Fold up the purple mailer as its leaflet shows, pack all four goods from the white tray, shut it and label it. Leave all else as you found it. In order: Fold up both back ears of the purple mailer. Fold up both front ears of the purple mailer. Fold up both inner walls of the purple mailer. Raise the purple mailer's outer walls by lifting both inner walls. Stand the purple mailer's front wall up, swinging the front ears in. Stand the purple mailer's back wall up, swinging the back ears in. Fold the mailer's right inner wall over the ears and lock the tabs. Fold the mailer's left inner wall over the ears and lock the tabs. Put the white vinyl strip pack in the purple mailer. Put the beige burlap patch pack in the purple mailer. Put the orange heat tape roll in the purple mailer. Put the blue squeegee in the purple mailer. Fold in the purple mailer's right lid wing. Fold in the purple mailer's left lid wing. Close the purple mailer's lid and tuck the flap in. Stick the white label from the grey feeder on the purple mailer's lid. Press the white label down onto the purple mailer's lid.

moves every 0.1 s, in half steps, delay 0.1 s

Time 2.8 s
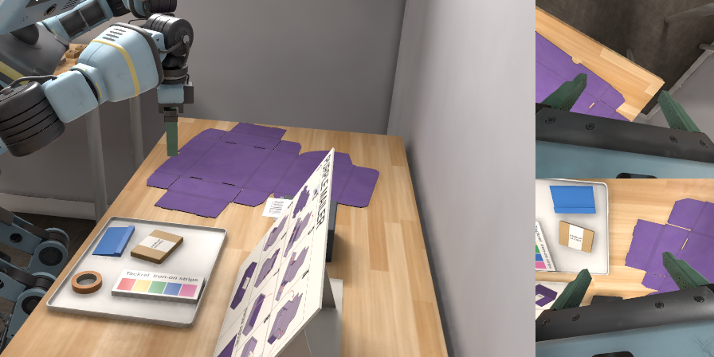C526 R459619530499600500484500599110e409586476 L438621643500600501485499599110e398578708

hold
R500496500 L500496500e504506500
R498484500e508510501 L498484500e510514501
R498470500e514510503 L498470500e512512499
R500460500e512498505 L500460500e512502495
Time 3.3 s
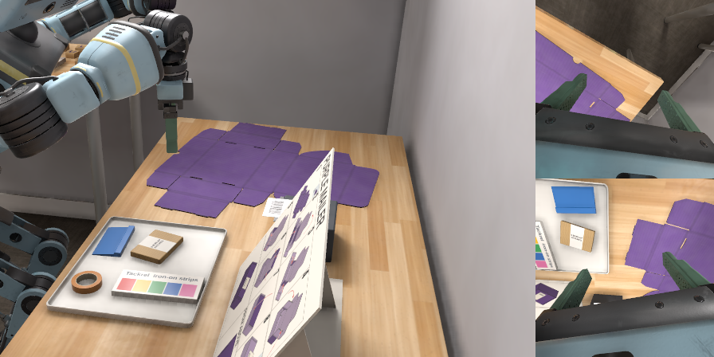C526 R459615530500600500484500599110e411587477 L437617643501600500485500599110e399580708

R500450500e513488509 L500450500e509492491
R500450500500500500500e511484509 L500450500e507486492
R500454500e507478508 L500454500e503480492
R500464500e502476506 L500464500500500498500e502480496
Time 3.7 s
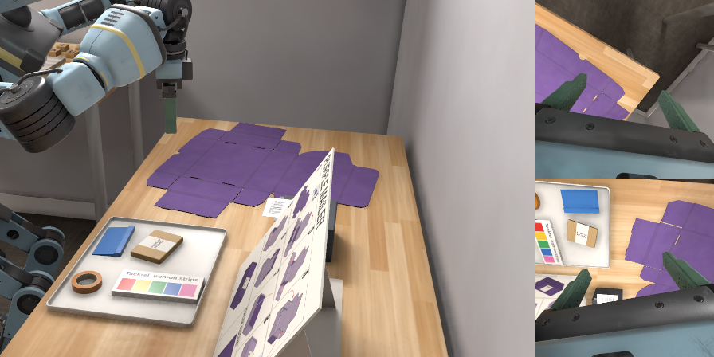C526 R459604530500600500484500599110e413583479 L437606643501600500485500599110e401577706

R500462500e500470504 L500462500e502480494
R500464500e498468502 L500464500e502480494
R500470500e498470502 L500470500e502480494
R500468500e498468502 L500468500e502478494
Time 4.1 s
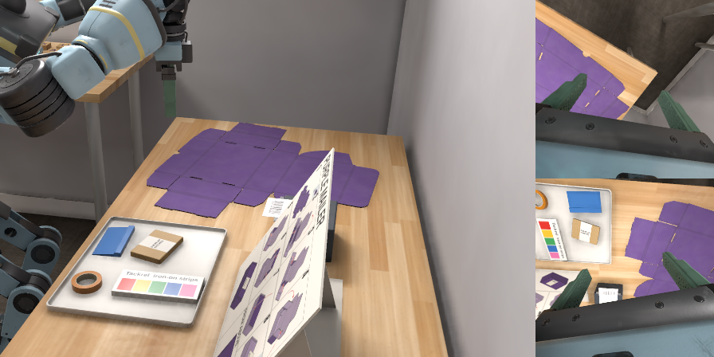C526 R459597530500600500484500599110e413576480 L437599643502600500485500599110e401573705

R500468500e498468502 L500470500e502478494
R500470500e498470500 L500470500e502480494
R500462500e498462502 L500462500e501474492
R500460500e496460502 L502460500e501474492
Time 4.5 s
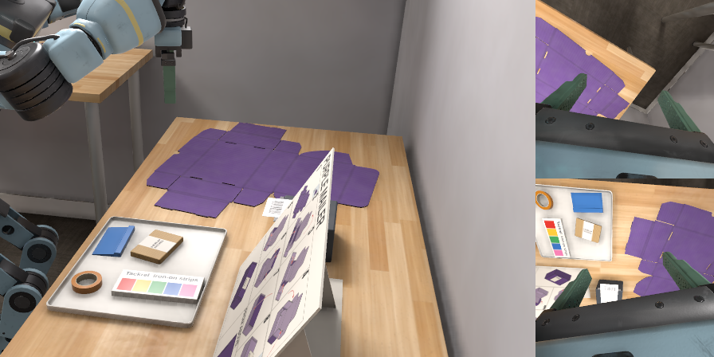C526 R459589530500600500484500599110e412569480 L437591643502600500485500599110e401567704

R500468500e498468502 L500470500e502480494
R500474500e498470500 L500474500500500502500e502482494
R502480500e496470498 L500480500e500484494
Le502498496
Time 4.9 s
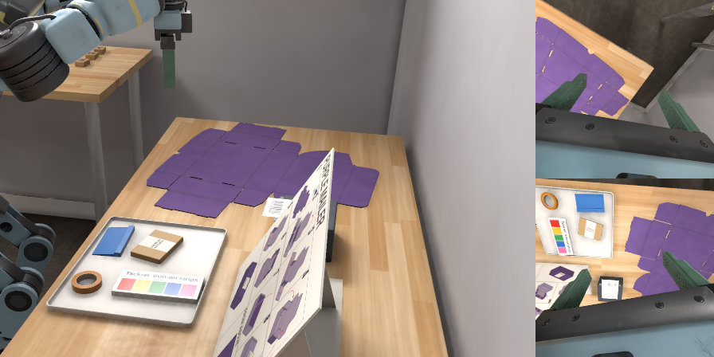C526 R459583530500600500484500599110e411562480 L437585643501600500485500599110e401563703

hold
R500502500
L502494500
L500498500
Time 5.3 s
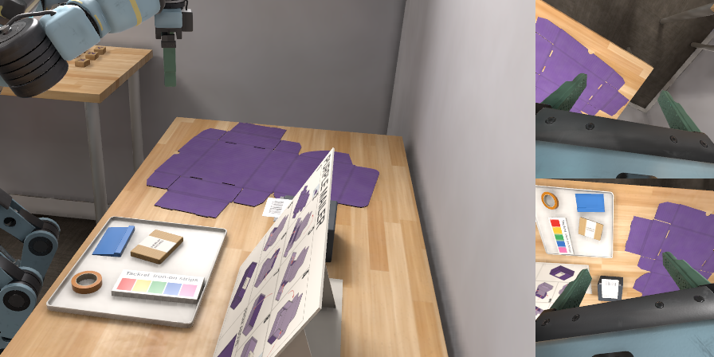C526 R459583530500600500484500599110e411562480 L438585643501600500485500599110e401564703

hold
B503502497
B508508491
B515514482
B521520475
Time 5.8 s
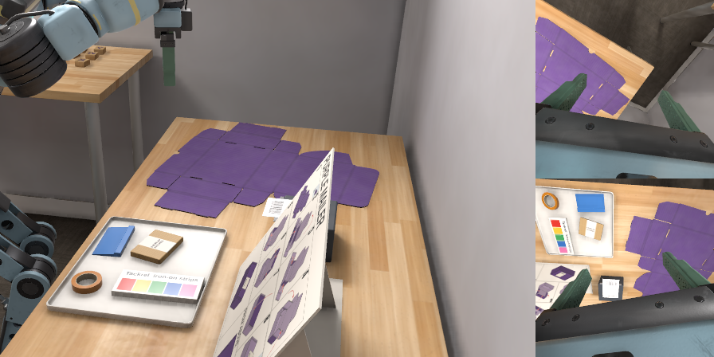C526 R459583529500600500486500599110e411562481 L440585643501600501487499599110e407564704

B527525469
B531529464
B535531460
B537533457
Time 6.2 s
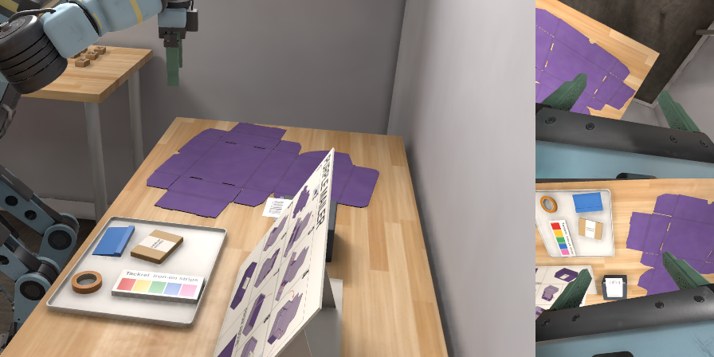C526 R463583530500600500495500600110e410562486 L454585644501600500496500600110e429564708

B538534457
B536533458
B534531460
B531528464
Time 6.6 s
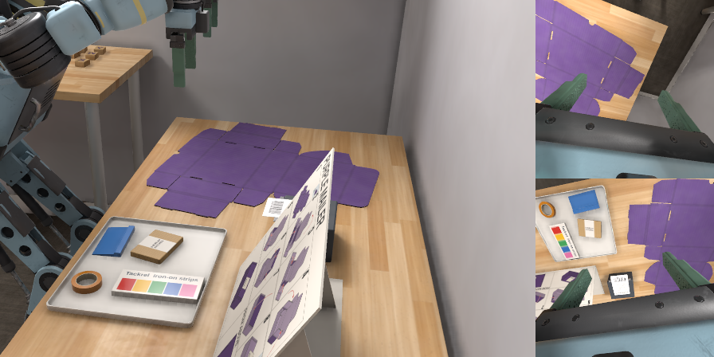C526 R468583529500600500508500600110e409562493 L474586644501600500509500600110e456564710

B526524469
B520518476
B514513483
B508507491
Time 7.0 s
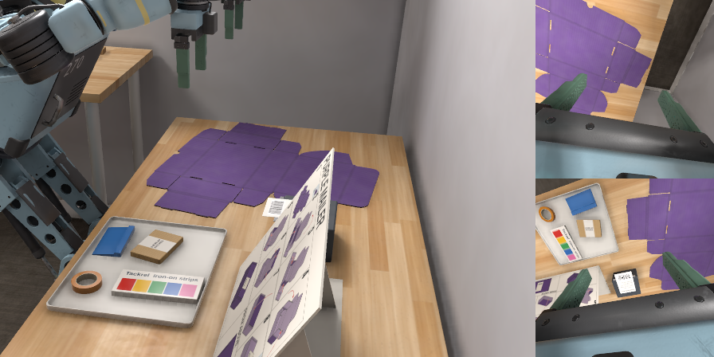C526 R471583528500600500517500599110e409562496 L487586642501600500518500598110e473564709

hold
hold
hold
hold
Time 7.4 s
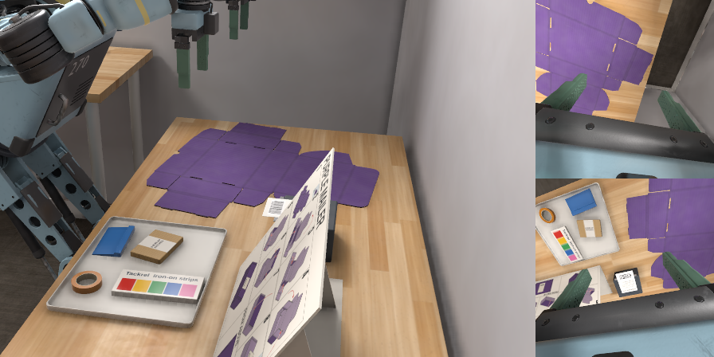C526 R471583527500600500518500598110e409562496 L488585641501600500519500598110e474564709

hold
R505538520500504500460e494498496 L519538509500504500460e495496522
R506578538500508500460e492498497 L537574514500508500460e490496537
R507594544500510500460e498510498 L545588519500508500460e490500535
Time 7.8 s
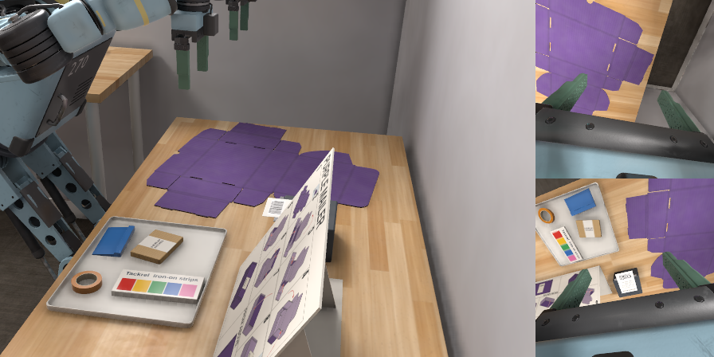C526 R471589530500600500520500598099e408561496 L490591642501600500521499598094e473564713

R509592544500508500460e508522501 L545586519500508500460e494512526
R507592544500508500460 L543586519500508500460
R507592546500510500460 L543586519500508500460
R509592546500510500460 L543588519500508500460
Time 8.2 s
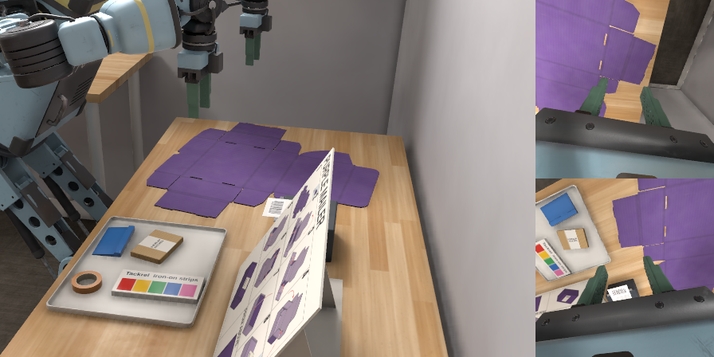C526 R472609540500600500526500596041e411567497 L500610646500600500527499596037e473569717

R509586542500508500466 L541582517500508500470
R504552526 L527550510
R501518508502502498500 L508516503
hold
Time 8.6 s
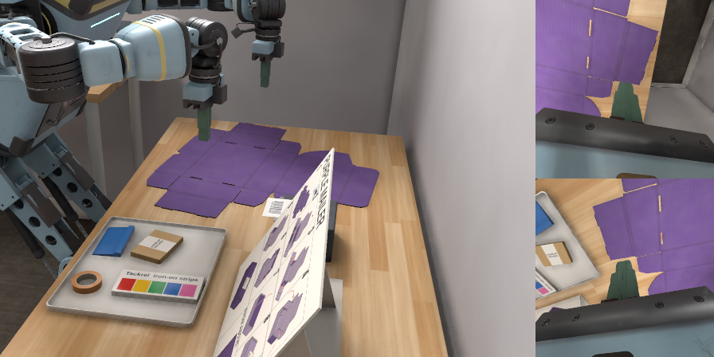C526 R474623547499600500531501595000e414572498 L507623649500600500531500595000e473575717

L498498500
hold
hold
R522534493e508504505 L524532492
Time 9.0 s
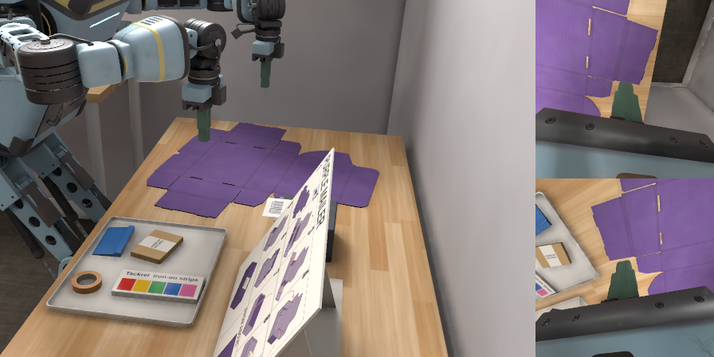C526 R474623547500600500531500595000e414572498 L507623649500600500531500595000e473575718

R543568483e523520515 L545564487
R553586479 L555582484
R553586479 L557582484
R551582481 L555576484
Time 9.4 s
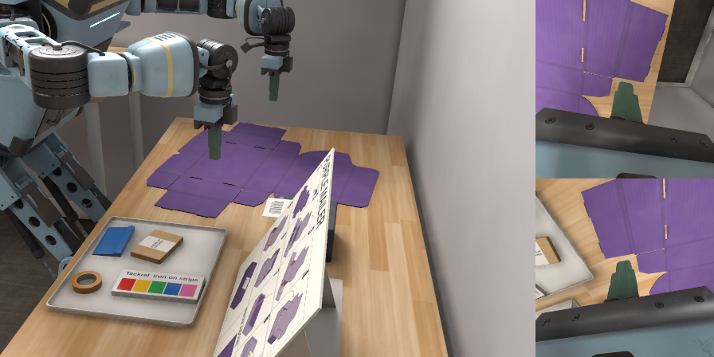C526 R482637543499600500531500595000e419578501 L516636646499600501531500595000e474582709

R549582481 L551576485
R545576483 L545572485
R537570488e526526524 L535566488
R522558495 L519554491
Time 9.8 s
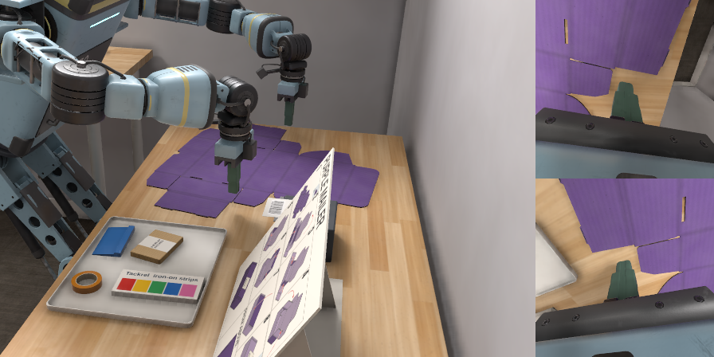C526 R492654539499600500531500595000e425585507 L527652643499600500531500595000e475589698

R508544501 L506544494
R502524502 L500524498
R502508502
L500506500
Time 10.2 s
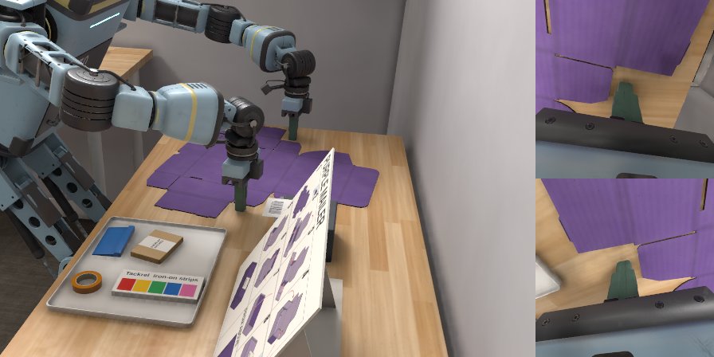C526 R494661539500600500531500595000e426588508 L528659642500600500531500595000e475592696

hold
L500506498
R503508508 L498506494
R505506514 L497504486
R505504520 L495504480
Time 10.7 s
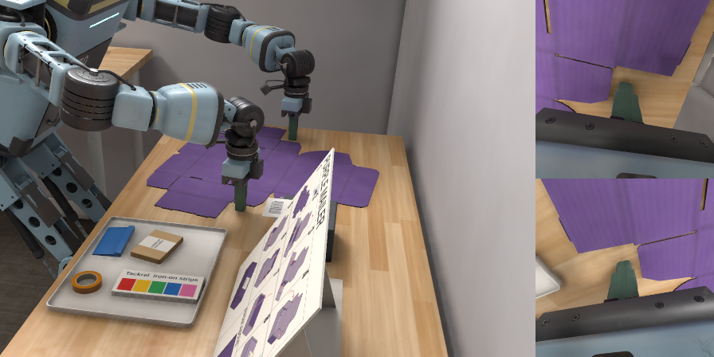C526 R494661540500600499531501595000e427588509 L528659641500600501530499595000e475592695

R505504522 L495504480
R505504516
L497504492
hold
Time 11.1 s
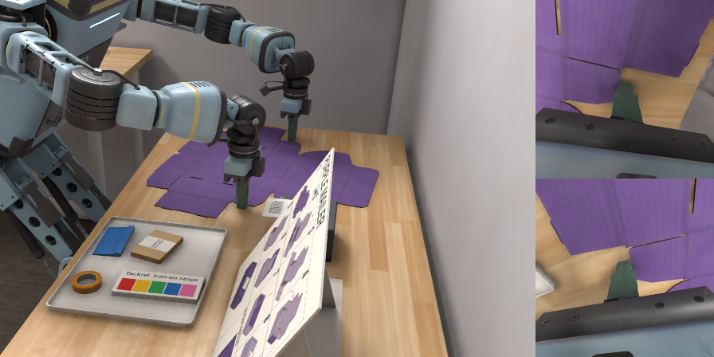C526 R495661542500600500531500595000e428588510 L528659639500600501530499595000e475592694

hold
R503482510
R505462516 L498504496
R507450520
R508452528
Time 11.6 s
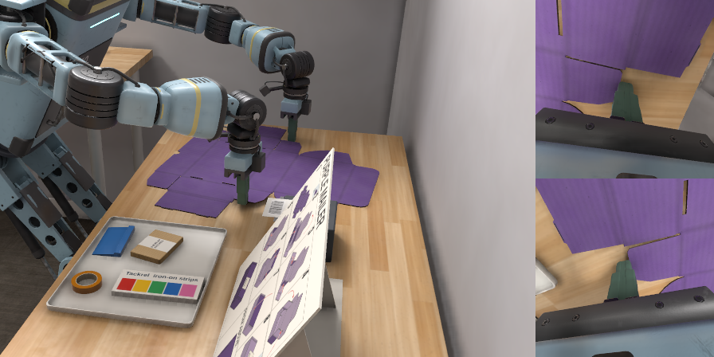C526 R495656543500600499531501595000e428586510 L528659639500600501530499595000e475592694

R513452539
R515454551e524476523
R520466561e532480532
R520482565
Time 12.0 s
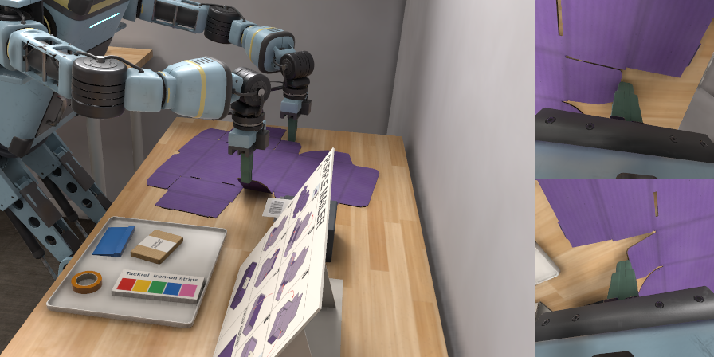C526 R498645551500600499531501595000e433580514 L528659639500600501531499595000e475592694

R522510567508500497500
R522536569516498497500
R520556561524500494500
R520560555531500490500
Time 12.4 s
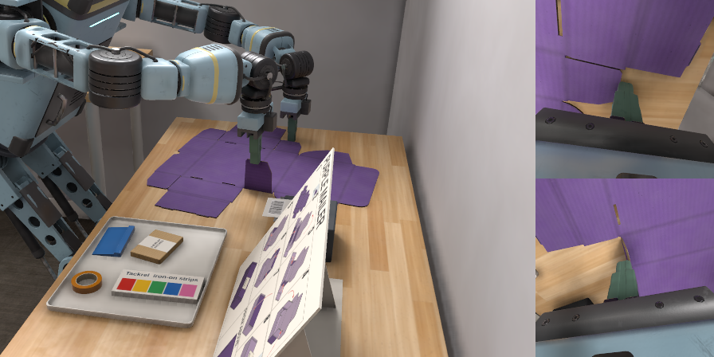C526 R502647565502600507531493595000e437585520 L527659639500600500530500595000e475592694

R517552547537500486500
R512558537535500488500e481548491
R507540518522500493500 L497504490
L495504484
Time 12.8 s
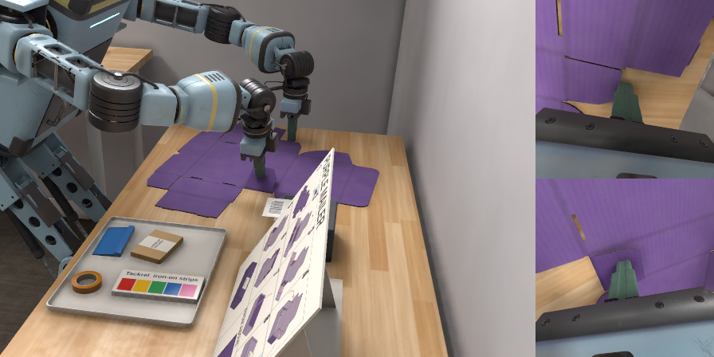C526 R505658574510595531530468590000e434594519 L527659639500600501530499595000e475592694

R500506502 L495504484498502500500
hold
hold
L495484482
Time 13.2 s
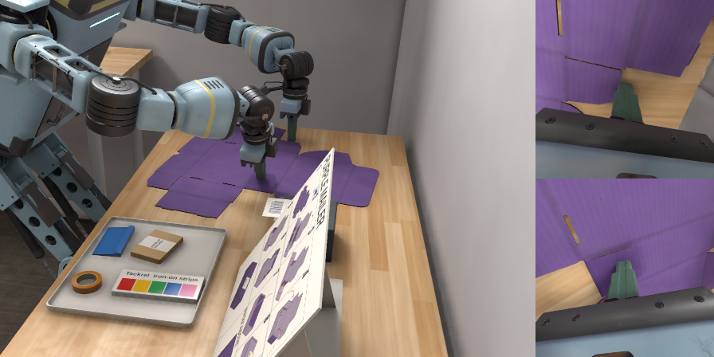C526 R505658574511594532530466589000e434594519 L527659639501600501530498595000e475592693

L495462478
L492450472
L490450469
L487452457
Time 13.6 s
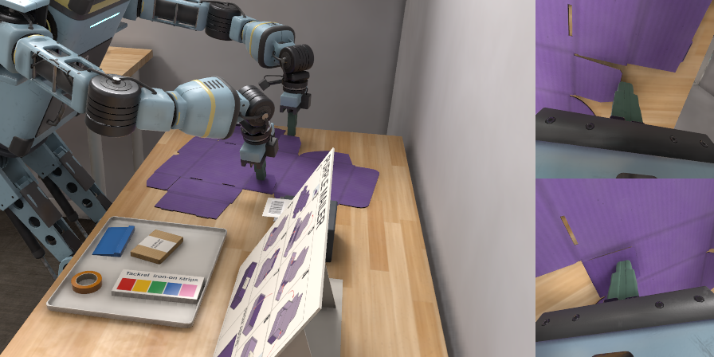C526 R505658574511594532530467589000e434594519 L527651637501600502531498595000e475588693

L482454445
L480468435
L478484431496502502500
L480508433492500503500
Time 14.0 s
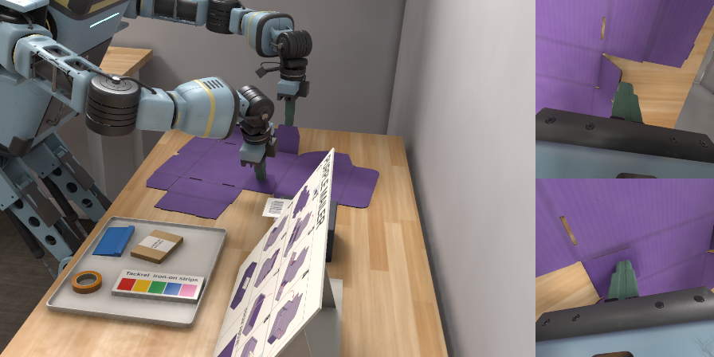C526 R505658574511594532530466589000e434594519 L523642626500600501531499595000e476584685

L480524435484500505500
L480536439474500508500
L482540443467500510500
L485552453465500512500
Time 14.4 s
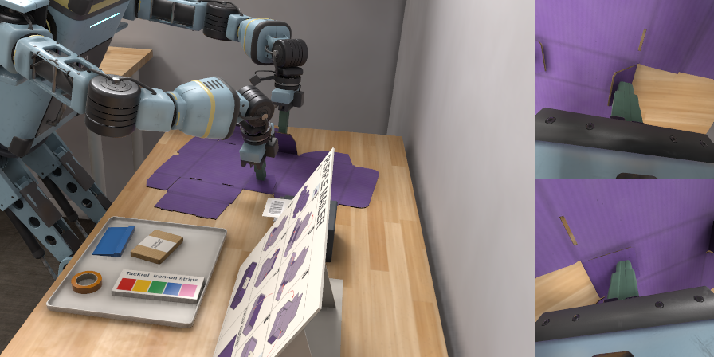C526 R505658574511594532530466589000e434594519 L519647612496599487531514594000e474590681

L488560465467500512500
L495540482478498507500
L500514494
L500508498498500500500
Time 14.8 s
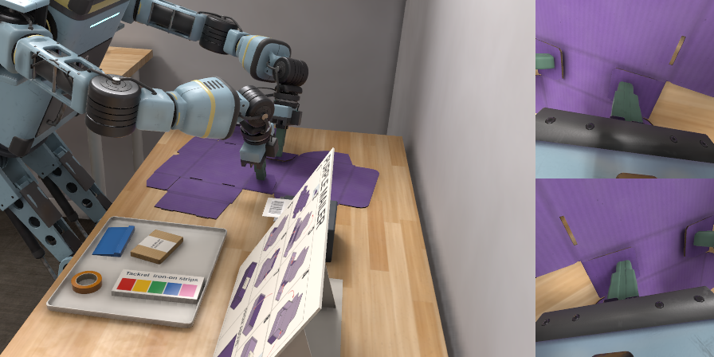C526 R505658574511594532529466589000e434594519 L517656606489594468529534590000e473597682

hold
R500502500498500502500 L500502500504500498500
R493476480482498507500 L505476516518500495500
R487448457467498512500 L512448535533500490500
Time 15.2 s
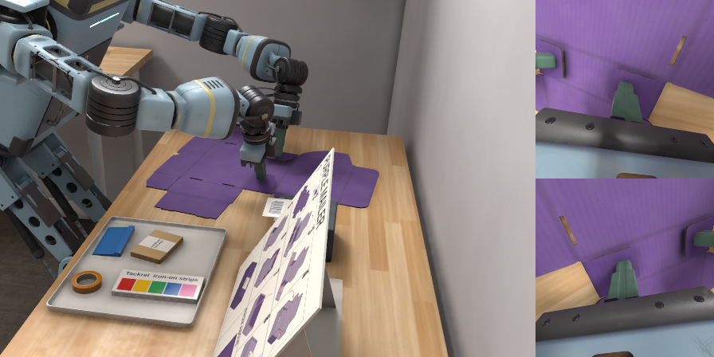C526 R505658574510595530530468590000e435592519 L517656607490595470529532590000e473596682

R482442439461500513500 L519442553539500485500
R478462431463500512500 L520462565539500487500
R477484429473500510500 L523484571528500492500
R476498433484500505500e478482471 L518498567514500497500
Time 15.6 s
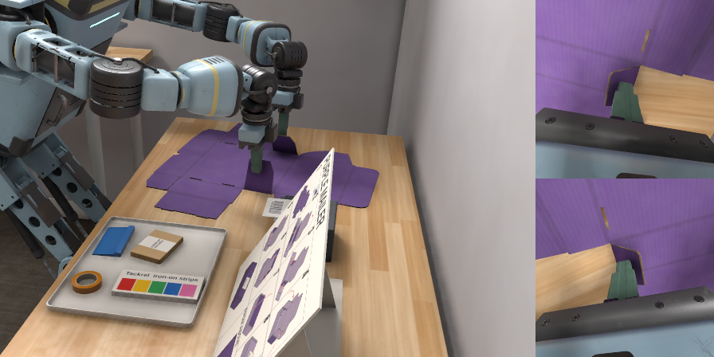C526 R501648561501600504530495595000e435584518 L521646618499600496531504595000e475586683

R461504456 L494504559
R445502482 L465502548502500500500
R420504499 L435504548
R402504504 L417504551
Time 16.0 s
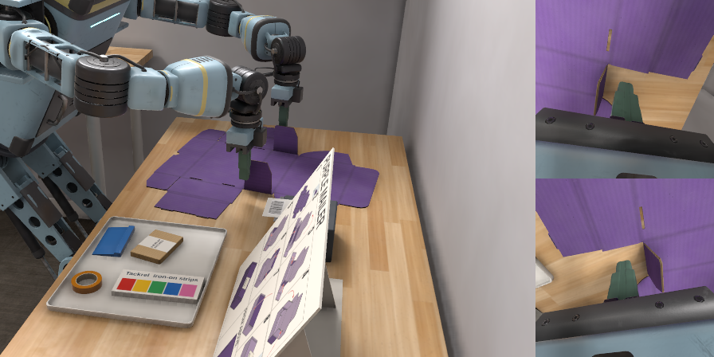C526 R491649553500600500530500595000e427583509 L517646630500600500530500595000e475587698

R394506507e443496452 L409506556e488498593
R394508507e445496457 L407506556
R394508507e443502462 L407506554
R394508507e444504466 L407506554
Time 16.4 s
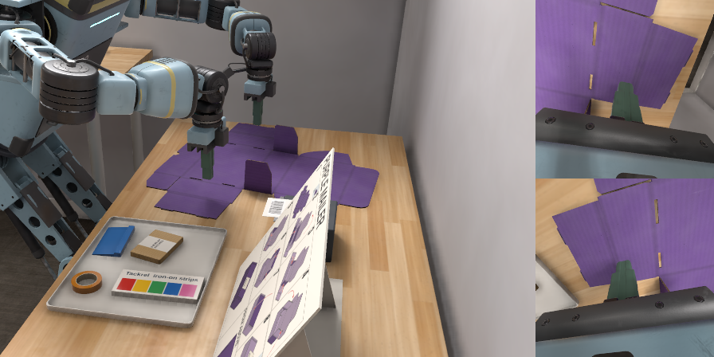C526 R469650555500600500530500595000e415583499 L498648642501600500530500595000e472587717

R398510505e446502469 L411508554
R404518502e448506473 L417518551
R424528501e459508481 L437528542
R446538499e471514490 L456536531
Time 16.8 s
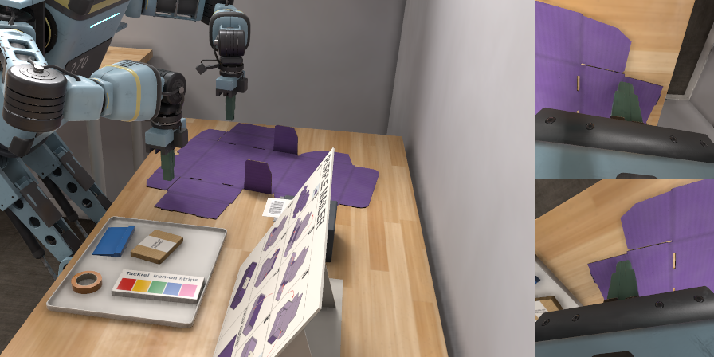C526 R447652556500600500530500595000e404584493 L480650654500600500530500595000e466588730

R472546500 L477544518
R490544503 L490544505
R498528504 L496528498
hold
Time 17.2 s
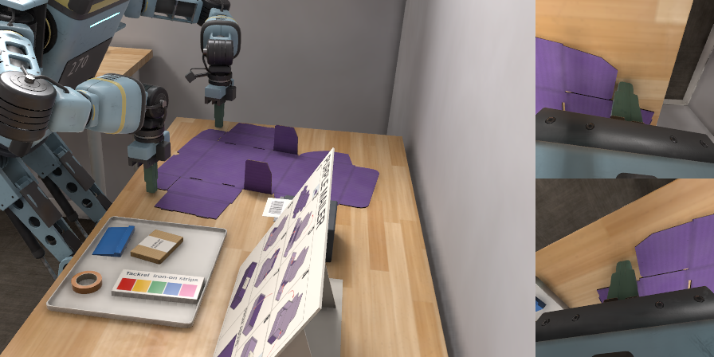C526 R442660556500600500530500595000e402587493 L475659657500600500530500595000e465592732

R500510500500500500500 L500504498
hold
R500510502
R500508506 L495504490
R503506512 L493504484
R503504518 L493504484
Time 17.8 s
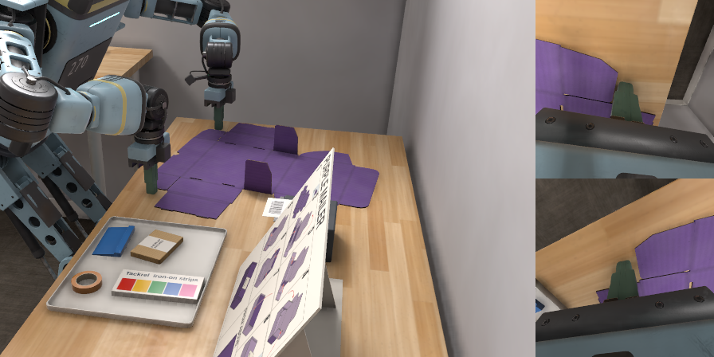C526 R442660556500600499530501595000e403587493 L475659656500600500530500595000e465592731

R505504520
R503502516
hold
hold
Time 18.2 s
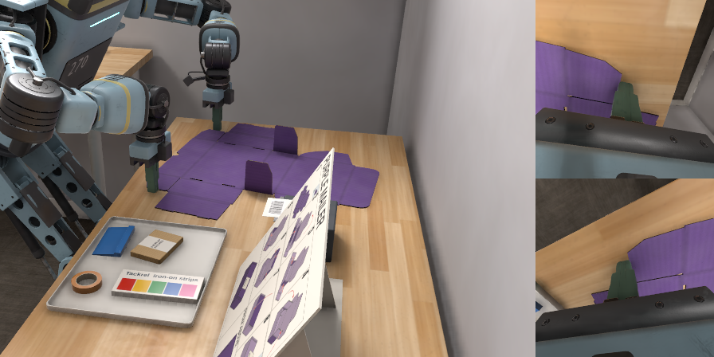C526 R442660558499600499531501595000e405588494 L474659655500600500530500595000e465593730

R505482512
R505462516
R508450524
R510450531
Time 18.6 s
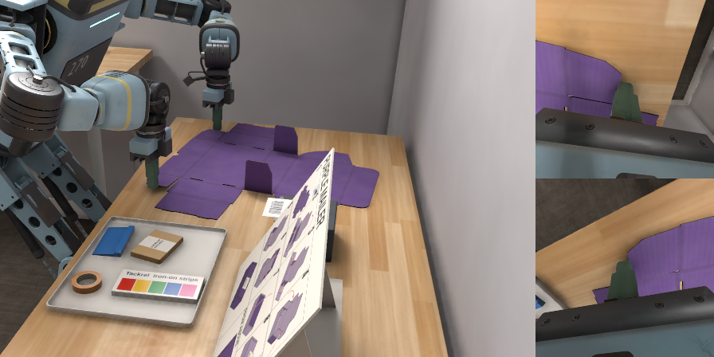C526 R442655559499600499531501595000e406586494 L474659655500600501530499595000e465592730

R515450541
R517454551e546480523
R520468561e556484532
R522484567
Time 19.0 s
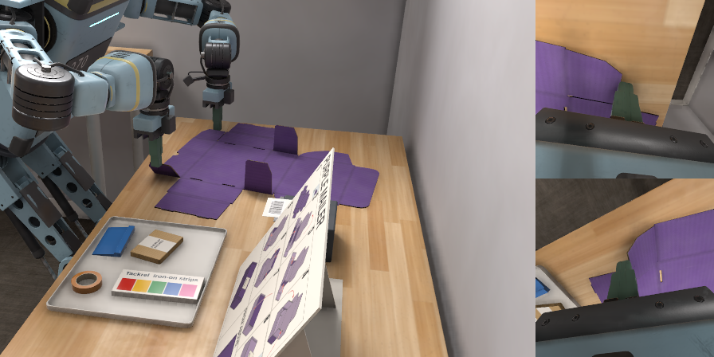C526 R445645566499600499531501595000e415581499 L474659655500600501530499595000e465592730

R524506569508500497500
R522524565516500495500
R520536561525500490500
R520540557533500488500
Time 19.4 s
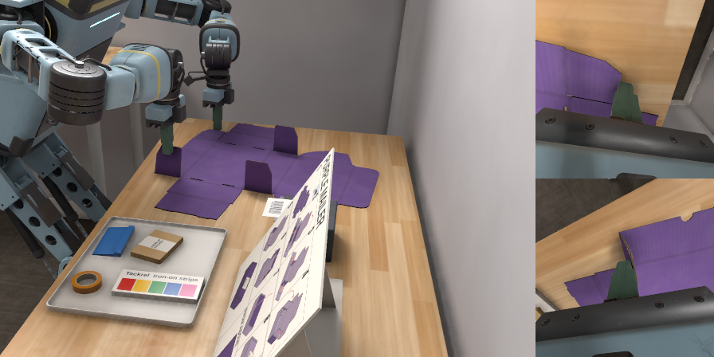C526 R450647581502600507530493595000e423587505 L474659655500600500530500595000e465592730

R515550547537500488500
R512556535535498488500e465542484
R507540518522498493500 L497504488
L495504482
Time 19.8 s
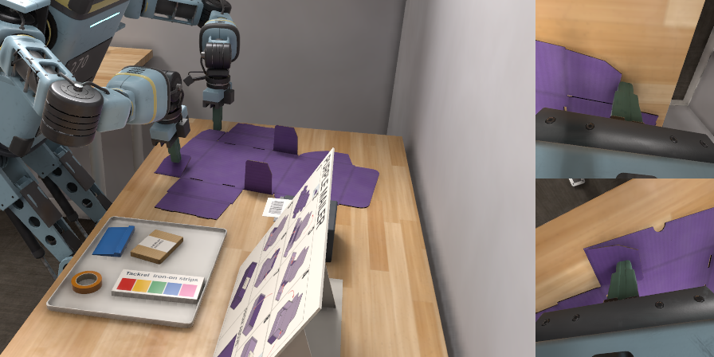C526 R452657590510595531529468590000e417594503 L474659655500600501530499595000e466592730

L495504480
R500506502502500500500
hold
R500506502 L495504484
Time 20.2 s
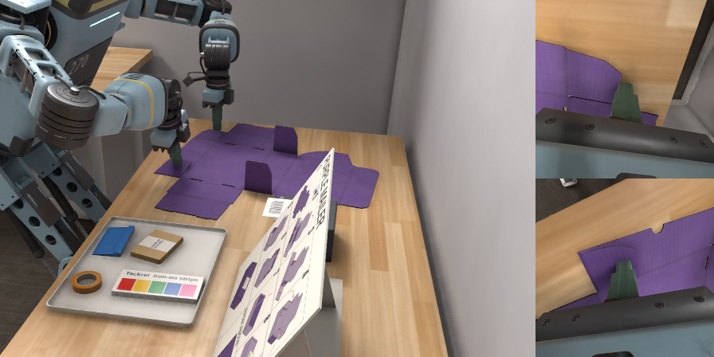C526 R453658590510594532528466590000e417594503 L474659654501600502530498596000e466593729

L495500484
L495482482
L493462478
L492450474
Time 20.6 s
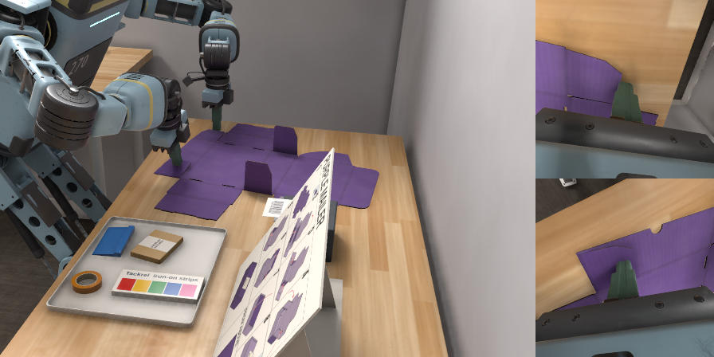C526 R452657590510594532529467590000e417594502 L474657653500600502530498595000e467591728

L492452468
L487452457
L485456447
R500506504502500500500 L482468437
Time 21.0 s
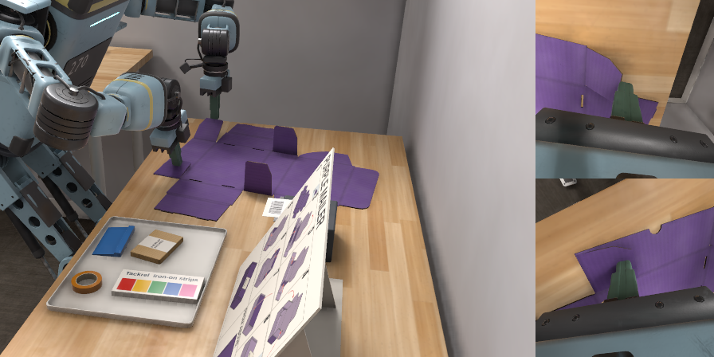C526 R452657590510594532528467590000e417594502 L472645648500600502530498595000e470587722

L480486433
L480508433490500503500
L480524435484500505500e506522466
L482534439474500508500e499530486
